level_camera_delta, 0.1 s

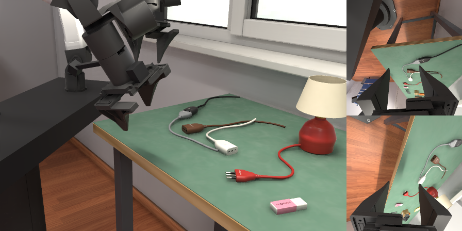R -72 241 676, 46 87 20, 53 -44 72, 75. L -73 199 1059, 12 90 -42, 84 13 52, 75. Camera 353, 1 34 94, 100 -3 0

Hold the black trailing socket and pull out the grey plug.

R525503549489465489500 L519511499494513500500
